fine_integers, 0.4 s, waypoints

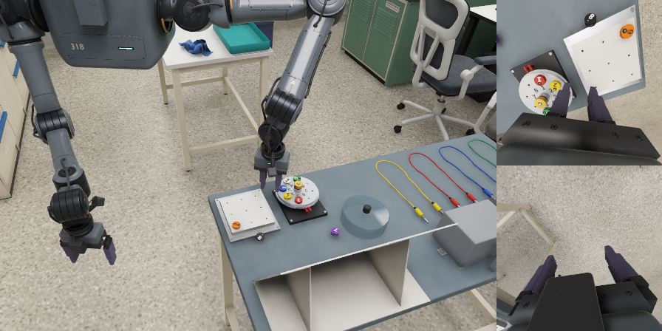R 463 -2 857, 0 0 -100, 0 -100 0, 94. L 218 472 925, 0 1 -100, -19 -98 -1, 34. Base. Camera 1034 444 1717, -75 -4 -66, -6 100 1
46317,-203,85685,31409,-1,8,9400,21782,47216,92466,-31220,2967,43,3443,0,0,0

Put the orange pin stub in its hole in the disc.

46324,-212,85686,31416,1,3,9400,31722,37685,89277,-31172,-3866,35,3443,-15,-2,0
